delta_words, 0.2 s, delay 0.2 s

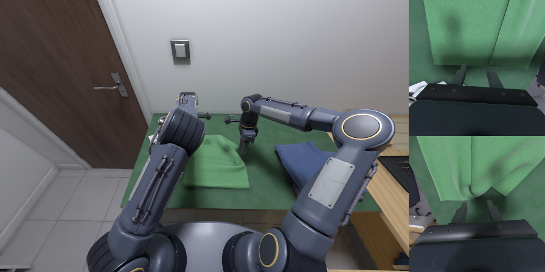R 182 572 425, -1 98 -21, 2 21 98, 47. L -70 595 481, -1 98 -21, -2 -21 -98, 47. Base. Head 0 49. Camera 1462, 0 75 66, 100 0 0

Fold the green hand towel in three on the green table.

R right 2 up 19 away 18 tipaway 5 open 6 L right 3 up 18 away 26 tipaway 5 open 4 B500500500
